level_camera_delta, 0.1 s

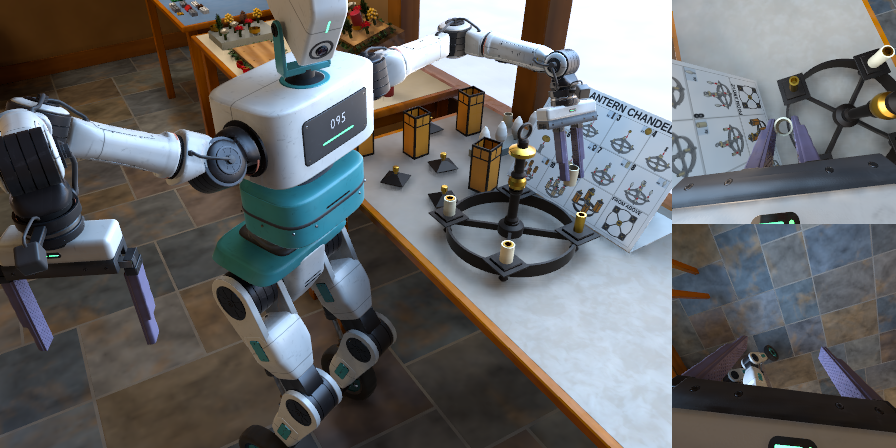R -338 557 545, 0 100 0, -100 0 -3, 128. L 522 772 1226, 13 91 -40, -95 0 -31, 28. Base. Camera 1701, -3 59 81, 100 5 0

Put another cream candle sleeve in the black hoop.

R500500500 L511505463499508500472 B500500500
